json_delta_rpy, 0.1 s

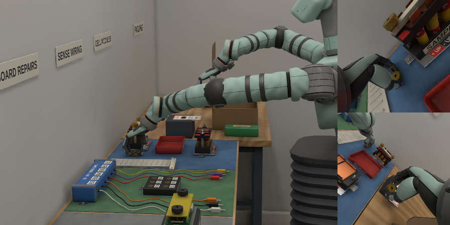R 565 -103 189, 0 0 -100, 97 25 0, 19, tips 13 23 104, 20 54 105, 6 54 105. L 744 184 12, 1 0 -100, -96 -26 -1, 25, tips 13 -21 104, 20 -59 105, 5 -58 105. Base. Camera -158 1972 588, 39 -90 -21, -92 -39 -2

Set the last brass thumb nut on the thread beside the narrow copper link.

{"right": {"grip": 0.04}, "left": {"grip": 0.24, "thumb": {"thumb_x": -0.1, "thumb_y": -1.6, "thumb_z": 0.2}, "index": {"index_x": 0.0, "index_y": 1.9, "index_z": -0.2}}}
